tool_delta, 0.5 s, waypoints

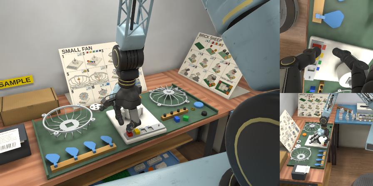R -49 493 684, -5 100 7, -63 -8 77, 28, tips 0 -26 174, 30 124 157, 0 25 178, -30 125 157. Camera 566, 1 46 89, 100 -1 0

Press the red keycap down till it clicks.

R500501512498500500506t500494504i500500500m500500500r500501500
